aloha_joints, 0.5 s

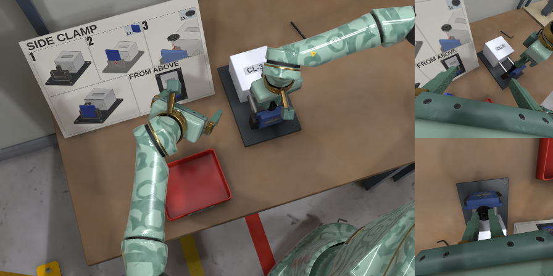R joints 101 20 -106 86 -112 90 55, 515 -80 125, 0 0 -100, 30 96 0, 20. L joints 104 38 -103 84 -71 48 -49, 605 90 228, 26 -67 -70, -93 -37 0, 110. Torso joints 330. Base. Camera 271 345 1273, 23 -20 -95, -67 -74 0
[1.808, 0.660, -1.793, 1.465, -1.241, 0.843, -0.856, 1.00, 1.761, 0.348, -1.842, 1.494, -1.956, 1.579, 0.961, 0.18, 0.330, 0.000, 0.000, 0.000]

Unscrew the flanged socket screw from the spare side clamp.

[1.808, 0.660, -1.793, 1.464, -1.241, 0.843, -0.856, 1.00, 1.683, 0.360, -1.726, 1.490, -2.085, 1.691, 2.122, 0.18, 0.330, 0.000, 0.000, 0.000]
